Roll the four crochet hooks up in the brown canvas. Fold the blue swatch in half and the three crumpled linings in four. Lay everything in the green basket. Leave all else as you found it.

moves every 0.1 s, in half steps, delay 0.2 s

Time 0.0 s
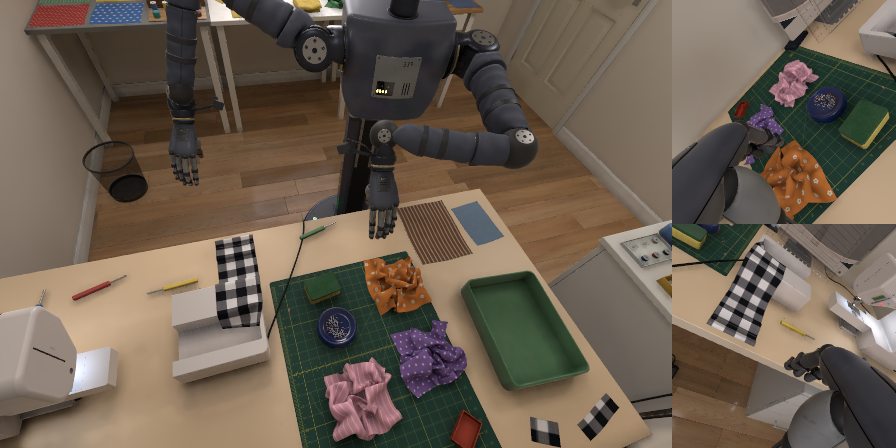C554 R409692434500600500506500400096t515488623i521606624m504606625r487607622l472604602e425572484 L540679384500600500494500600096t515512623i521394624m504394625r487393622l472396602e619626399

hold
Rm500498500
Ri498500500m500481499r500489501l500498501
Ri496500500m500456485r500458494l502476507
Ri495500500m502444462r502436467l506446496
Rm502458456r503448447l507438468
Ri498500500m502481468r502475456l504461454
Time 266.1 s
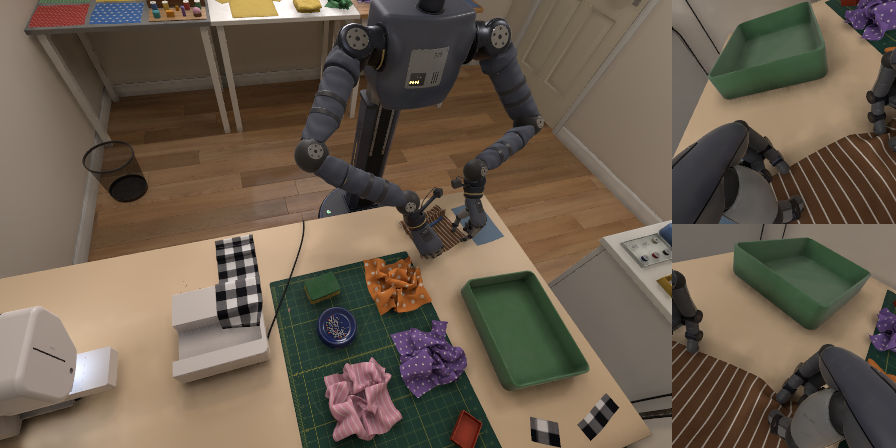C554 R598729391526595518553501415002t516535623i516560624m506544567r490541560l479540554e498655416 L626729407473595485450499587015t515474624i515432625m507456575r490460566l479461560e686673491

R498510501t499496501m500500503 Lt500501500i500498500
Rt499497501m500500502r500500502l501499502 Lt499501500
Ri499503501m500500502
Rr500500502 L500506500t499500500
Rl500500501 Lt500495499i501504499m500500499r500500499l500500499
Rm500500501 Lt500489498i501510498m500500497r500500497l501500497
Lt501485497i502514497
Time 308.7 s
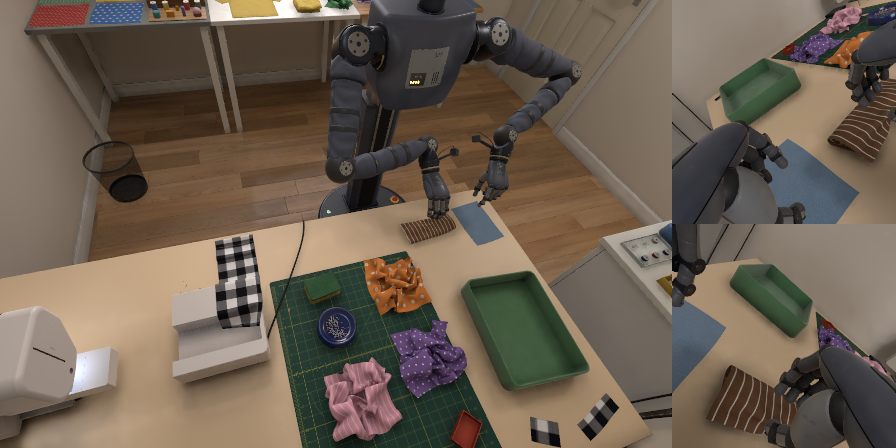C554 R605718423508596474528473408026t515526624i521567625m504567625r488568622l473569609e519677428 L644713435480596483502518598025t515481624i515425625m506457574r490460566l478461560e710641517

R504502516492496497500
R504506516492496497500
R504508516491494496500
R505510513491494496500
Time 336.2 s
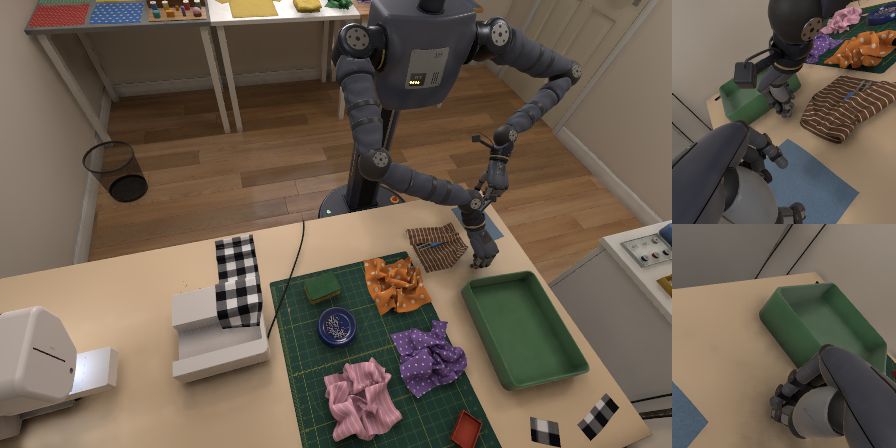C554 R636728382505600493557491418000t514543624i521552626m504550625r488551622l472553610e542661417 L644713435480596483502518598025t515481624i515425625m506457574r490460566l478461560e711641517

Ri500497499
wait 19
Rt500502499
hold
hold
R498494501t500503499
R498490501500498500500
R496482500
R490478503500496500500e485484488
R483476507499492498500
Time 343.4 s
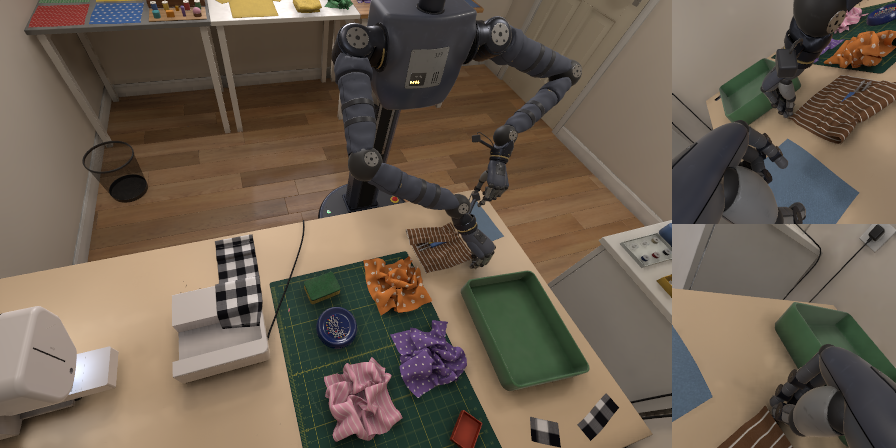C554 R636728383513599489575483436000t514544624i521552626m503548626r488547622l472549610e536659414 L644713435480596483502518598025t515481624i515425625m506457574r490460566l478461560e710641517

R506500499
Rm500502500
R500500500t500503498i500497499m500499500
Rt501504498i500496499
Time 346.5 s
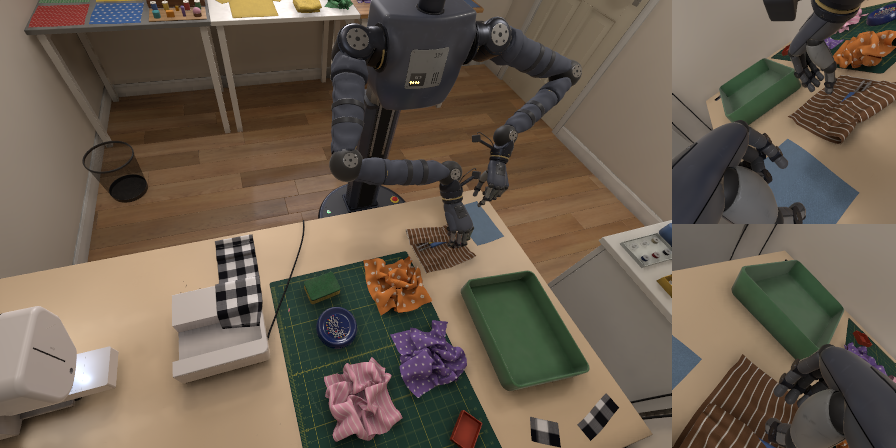C554 R613716396503600495539495408023t515527624i521566625m504566625r488567621l472568610e521660414 L644713435480596483502518598025t515481624i515425625m506457574r490460566l478461560e711641517

R481510512506510503500
R489506508
R495502503503502501500
hold
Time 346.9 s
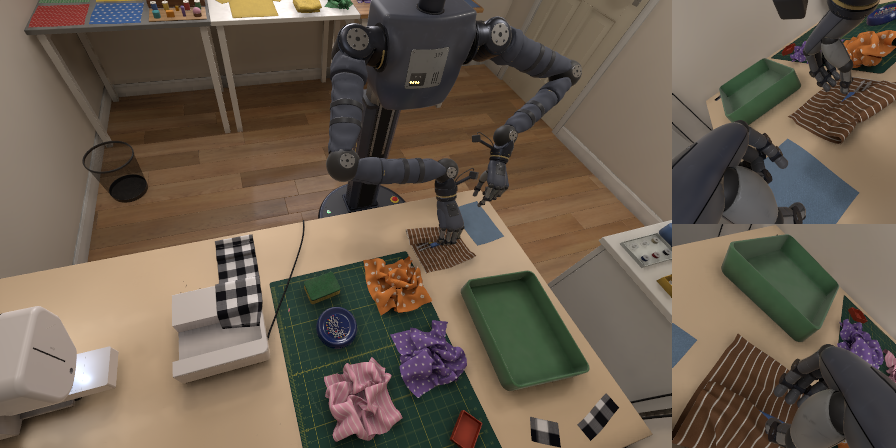C554 R608718399500600499532499405023t515527624i521566625m504566625r488567621l472568610e519661415 L644713435480596483502518598025t515481624i515425625m506457574r490460566l478461560e710641517

hold
R499500503
R499504507
R499508512
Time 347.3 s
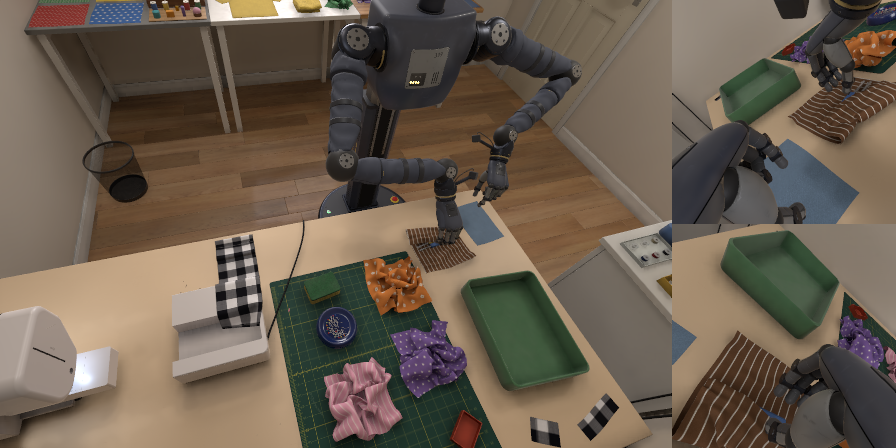C554 R608718399500600500532500405023t515527624i521566625m504566625r488567621l472568610e519661415 L644713435480596483502518598025t515481624i515425625m506457574r490460566l478461560e710641517

R498512514500502500500
R496518513
R497522511500502500500
R498522505
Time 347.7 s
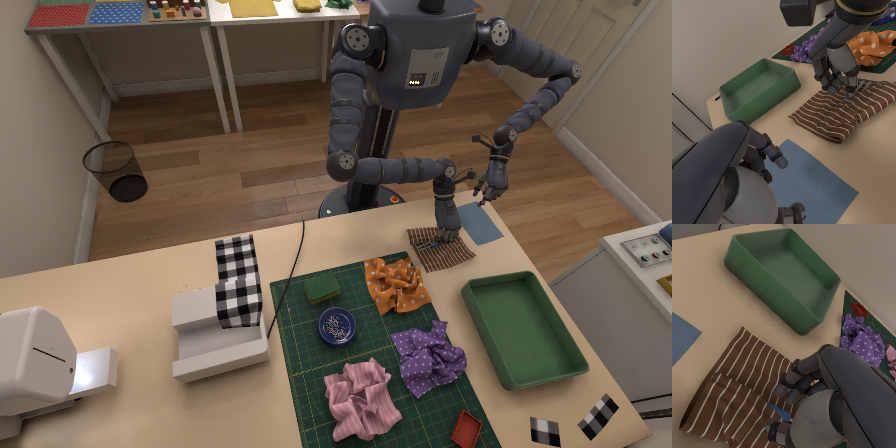C554 R608721402500600500531500405023t515527624i521566625m504565625r488567621l472568610e519663416 L644713435480596483502518598025t515481624i515425625m506457574r490460566l478461560e710641517

R499520503
R501516502
R500510500
hold
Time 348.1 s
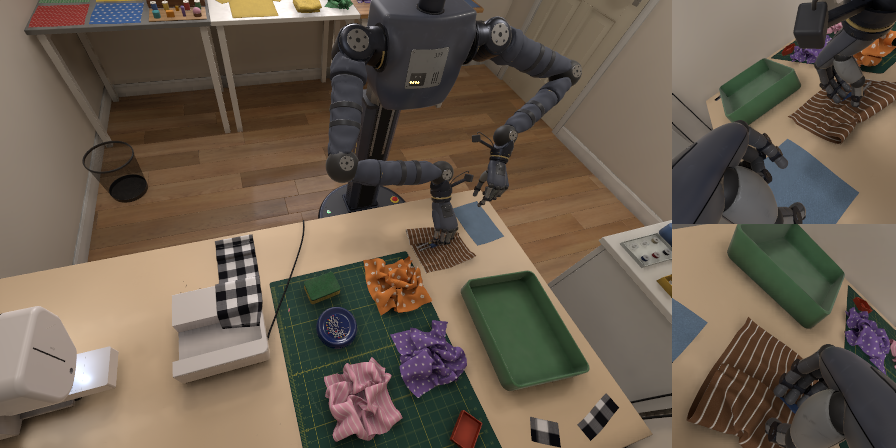C554 R607725403500600500530500405023t515527624i521566625m504566625r488567621l472568610e519665417 L644713435480596483502518598025t515481624i515425625m506457574r490460566l478461560e710641517

hold
hold
hold
R500502500t500501501
hold
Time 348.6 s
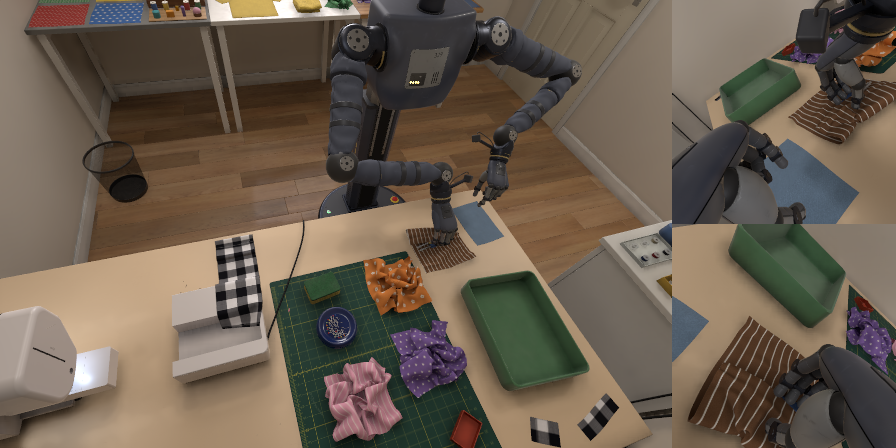C554 R607725403500600500530500405023t515527624i521565625m504565625r488567621l472568610e519665417 L644713436480596483502518598025t515481624i515425625m506457574r490460566l478461560e710641517

R500504500i500501500
hold
hold
hold
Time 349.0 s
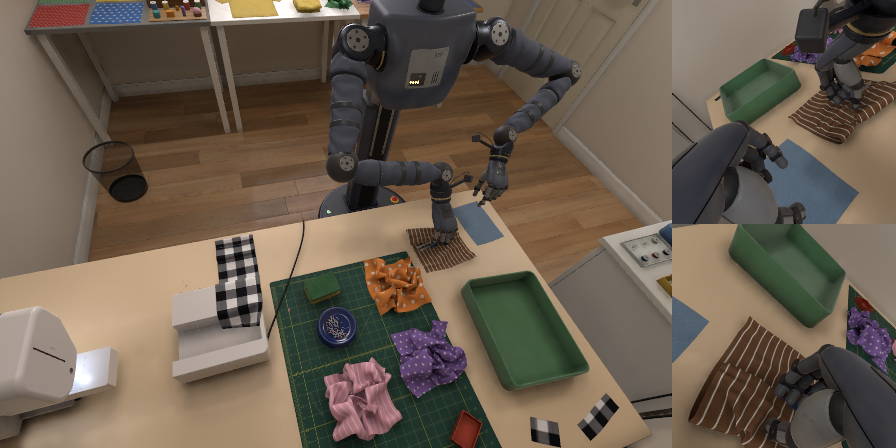C554 R607725403500600500530500405022t515528625i521566625m504565625r488567621l472568610e520665417 L644713436480596483502518598025t515481624i515425625m506457574r490460566l478461560e710641517

hold
Rt501499500
R497502499
hold
Rt501499500
R500502500
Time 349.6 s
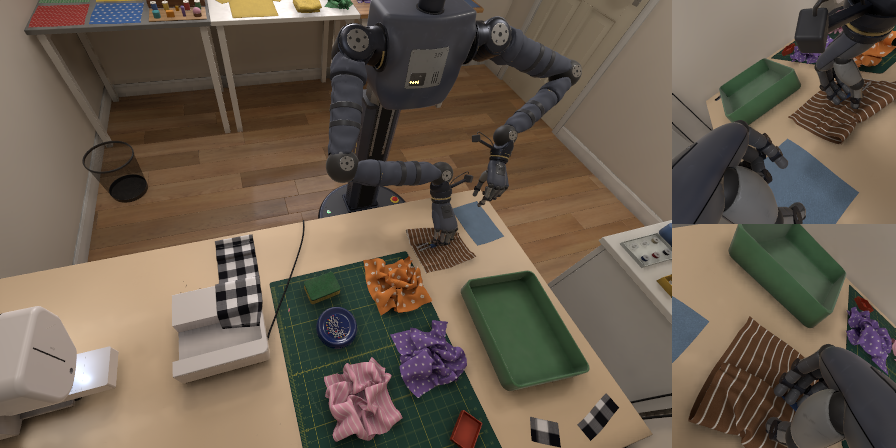C554 R607725403500600500530500405022t515528625i521566625m504565625r488567621l472568610e519665417 L644713436480596483502518598025t515481624i515425625m506457574r490460566l478461560e710641517

hold
Rt500505500i500495500m500495500r500496500l500494500
R500504500
Rt500505500i500495500r500496500l501494500
R500502500t500505500i500494500m500495500r500496500l501493500
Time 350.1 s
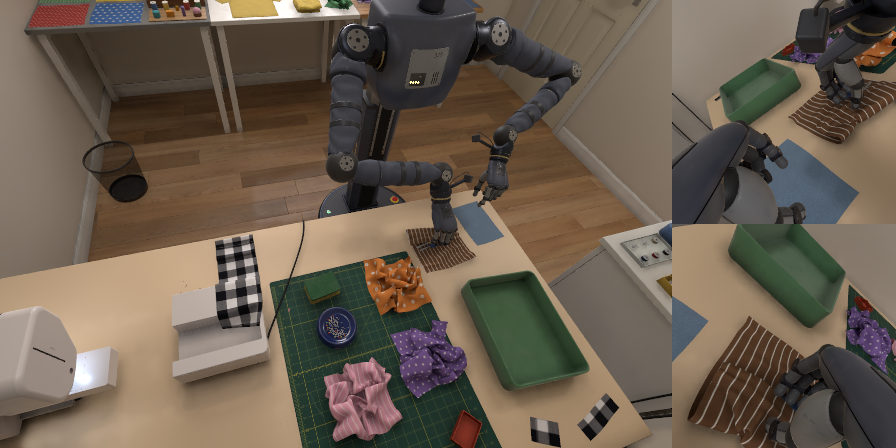C554 R607725403500600500530500405019t515530625i521564626m504563625r488565621l472566610e519665417 L644713436480596483502518598025t515481624i515425625m506457574r490460566l478461560e710641517

Rt500505500i500495500m500495500r500496500l500494500
Rt500505500i500494500m500495500r500496500l500494499
Rt500506500i500494500m500495500r500495500l500494499
Rt500507499i500494500m500495500r500495500l500494500
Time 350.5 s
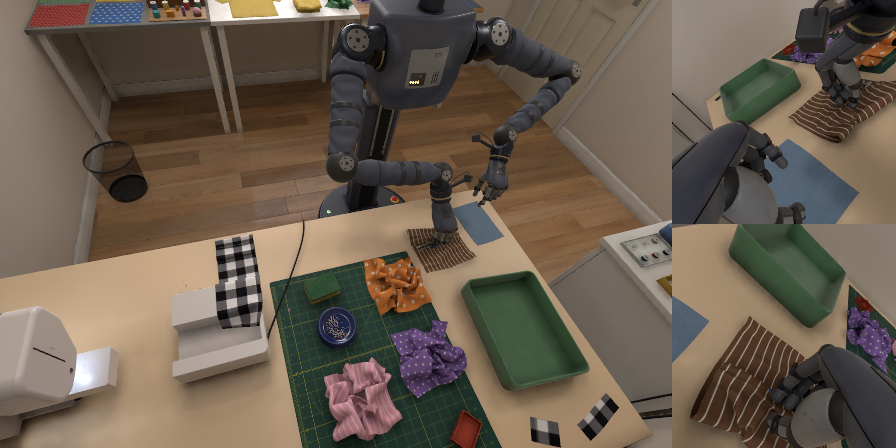C554 R607725403500600500530500405008t515534625i521558626m504557625r488560621l472558610e520665417 L644713436480596483502518598025t515481624i515425625m506457574r490460566l478461560e710641517

Rt501507499i500493499m500495500r500495500
Rt501508499i500493498m500495500r500495500l500496500
Rm500494500r500495500
Rt501505498i499496499m500499499r500494500
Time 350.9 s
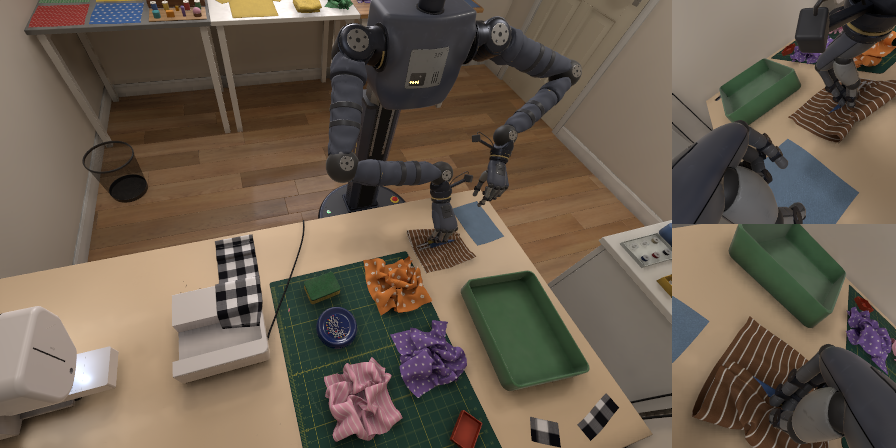C554 R607725403500600500530500405000t514539625i521552626m504552626r488554622l472551610e520665417 L644713436480596483502518598025t515481624i515425625m506457574r490460566l478461560e710641517

Rt501510497i499493498m501498498r500495500
Rt502515495i498491497m501497498
Rt502516495i499491497
Rm500496498
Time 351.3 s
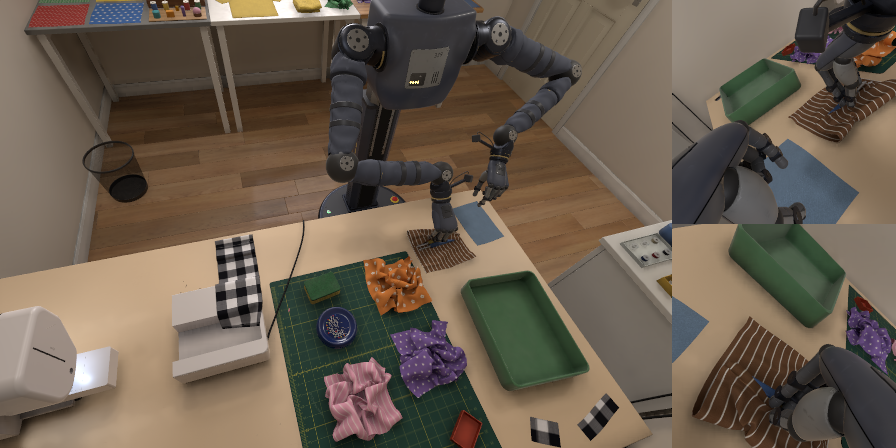C554 R607725403500600500530500405000t514539625i522551626m504550625r488548622l472549609e520665417 L644713436480596483502518598025t515481624i515425625m506457574r490460566l478461560e710641517

hold
hold
hold
hold
R499504498
